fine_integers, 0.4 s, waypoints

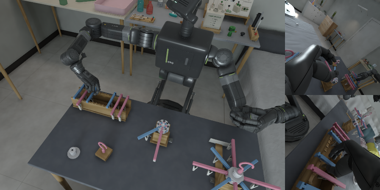R 430 -392 100, 18 2 -98, -11 99 0, 23, tips 15 28 124, 23 66 126, 7 66 126, -9 40 66, -21 39 59. L 465 302 331, -9 -98 -19, -100 10 -1, 23, tips 15 -28 124, 23 -66 125, 6 -66 125, -10 -40 66, -21 -39 59. Base. Camera 1001 114 861, -64 -23 -73, -39 92 6
43043,-39178,9974,-1629,29591,212,2320,1530,2757,12426,2312,6571,12571,694,6584,12577,-947,4022,6588,-2124,3860,5910,46462,30238,33101,12647,-14035,10584,2305,1494,-2804,12444,2350,-6625,12548,626,-6595,12531,-1022,-4021,6610,-2103,-3900,5925,0,0,0

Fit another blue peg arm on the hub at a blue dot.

42977,-39150,8727,-1671,29621,123,2370,1498,2737,12425,2311,6551,12572,692,6589,12574,-950,4031,6569,-2106,3859,5912,46457,30206,33118,12646,-14042,10585,2318,1504,-2784,12447,2345,-6610,12510,623,-6558,12538,-1035,-4033,6600,-2066,-3901,5914,12,-15,0
